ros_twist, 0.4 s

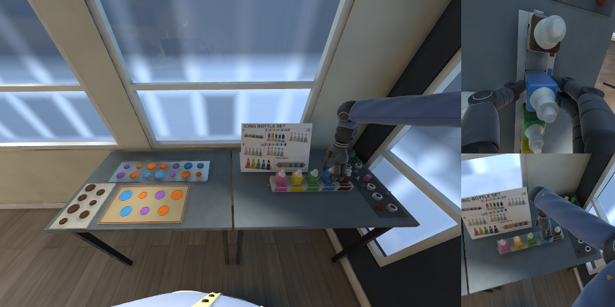R 797 -386 877, -18 -7 -98, -94 -28 19, 41, tips 0 -33 176, 15 30 178, -15 30 178. Base. Camera 140 12 1526, 73 17 -66, 23 -97 -1

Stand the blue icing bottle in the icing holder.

twist: {linear: {x: 0.001, y: -0.005, z: -0.016}, angular: {x: 0.00, y: 0.00, z: -0.13}}
gripper: {position: 0.026}
thumb: {thumb_x: 0.000, thumb_y: 0.000, thumb_z: 0.000}
index: {index_x: 0.000, index_y: 0.000, index_z: 0.000}
middle: {middle_x: 0.000, middle_y: 0.000, middle_z: 0.000}
cmd_vel: {linear: {x: 0.000, y: 0.000}, angular: {z: 0.000}}
